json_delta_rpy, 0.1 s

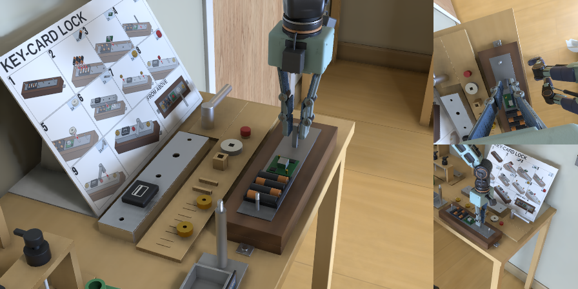R 354 -319 89, 1 0 -100, -98 20 -1, 17. Base. Camera 282 591 668, 19 -80 -56, -98 -21 -3

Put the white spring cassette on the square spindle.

{"arm": {"position": {"x": -0.1, "y": 0.0, "z": 9.1}, "rotation": {"roll": 0.0, "pitch": 0.0, "yaw": -0.2}}}
